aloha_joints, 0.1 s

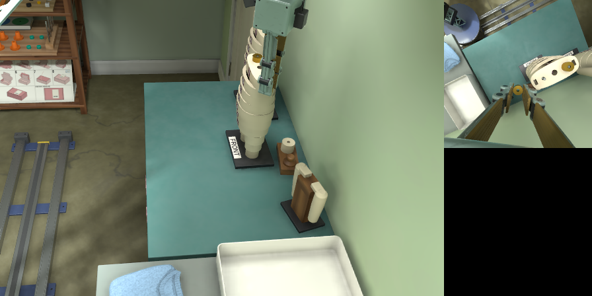R joints 14 45 68 0 67 -121, 940 -225 329, -1 0 -100, 95 30 -1, 25. Torso joints 152. Base. Camera 86 -809 1010, 57 48 -66, 68 -73 7
[0.242, 0.780, 1.193, -0.001, 1.174, -2.114, 0.14, 0.152, 0.000, 0.000, 0.000]

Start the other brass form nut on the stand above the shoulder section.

[0.223, 0.787, 1.153, 0.002, 1.200, -2.262, 0.06, 0.152, 0.000, 0.000, 0.000]
